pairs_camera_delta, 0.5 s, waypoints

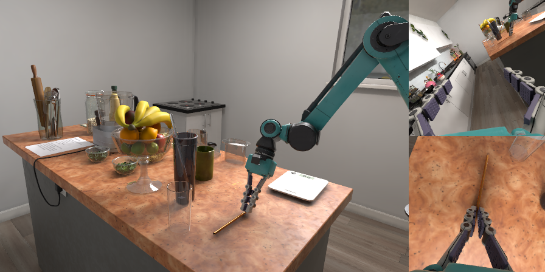R 136 222 859, -33 94 -11, -75 -19 63, 5. L 425 315 164, -80 -11 59, 57 17 80, 116. Camera 463, 3 -96 -26

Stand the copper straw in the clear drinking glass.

R: position x=-33 y=-87 z=-34 rotation rx=+13.9 ry=-9.2 rz=+4.1 grip=-5 | L: position x=+1 y=+0 z=+0 rotation rx=+0.0 ry=+0.0 rz=+0.1
